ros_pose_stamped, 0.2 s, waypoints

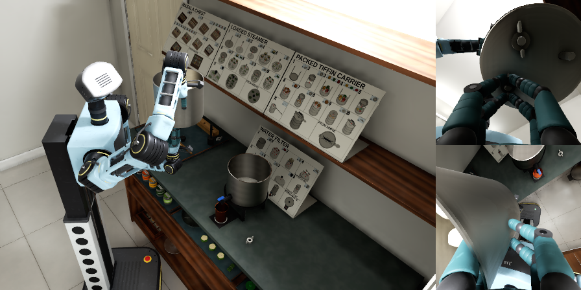R 365 -8 608, 1 29 -96, 1 -96 -29, 0, tips 18 -7 129, 19 7 131, -19 8 131, -19 -5 130. L 327 49 476, 0 2 100, 23 97 -1, 0, tips 18 7 131, 19 -8 131, -19 -8 130, -19 7 130. Base. Camera 398 -1142 1317, 9 78 -62, 100 -7 5
right_pose: {position: {x: 0.3651, y: -0.0084, z: 0.6081}, orientation: {x: -0.989, y: -0.002, z: -0.006, w: 0.148}}
right_gripper: {position: 0.0000}
right_thumb: {thumb_x: 0.0184, thumb_y: -0.0066, thumb_z: 0.1294}
right_index: {index_x: 0.0186, index_y: 0.0069, index_z: 0.1307}
right_middle: {middle_x: -0.0186, middle_y: 0.0081, middle_z: 0.1306}
right_ring: {ring_x: -0.0186, ring_y: -0.0051, ring_z: 0.1301}
left_pose: {position: {x: 0.3269, y: 0.0490, z: 0.4760}, orientation: {x: -0.008, y: -0.003, z: -0.117, w: 0.993}}
left_gripper: {position: 0.0000}
left_thumb: {thumb_x: 0.0184, thumb_y: 0.0067, thumb_z: 0.1306}
left_index: {index_x: 0.0186, index_y: -0.0077, index_z: 0.1309}
left_middle: {middle_x: -0.0186, middle_y: -0.0076, middle_z: 0.1300}
left_ring: {ring_x: -0.0186, ring_y: 0.0067, ring_z: 0.1303}
base: {forward: 0.0000, left: 0.0000, turn_left: 0.000}

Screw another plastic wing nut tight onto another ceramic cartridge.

right_pose: {position: {x: 0.3640, y: -0.0088, z: 0.6149}, orientation: {x: -0.985, y: -0.001, z: -0.002, w: 0.174}}
right_thumb: {thumb_x: 0.0185, thumb_y: 0.0193, thumb_z: 0.1114}
right_index: {index_x: 0.0186, index_y: -0.0340, index_z: 0.0955}
right_middle: {middle_x: -0.0186, middle_y: -0.0323, middle_z: 0.0965}
right_ring: {ring_x: -0.0186, ring_y: 0.0326, ring_z: 0.0962}
left_pose: {position: {x: 0.3263, y: 0.0488, z: 0.4806}, orientation: {x: -0.003, y: -0.002, z: -0.135, w: 0.991}}
left_thumb: {thumb_x: 0.0184, thumb_y: -0.0069, thumb_z: 0.1239}
left_index: {index_x: 0.0186, index_y: 0.0152, index_z: 0.1178}
left_middle: {middle_x: -0.0186, middle_y: 0.0143, middle_z: 0.1171}
left_ring: {ring_x: -0.0186, ring_y: -0.0144, ring_z: 0.1179}
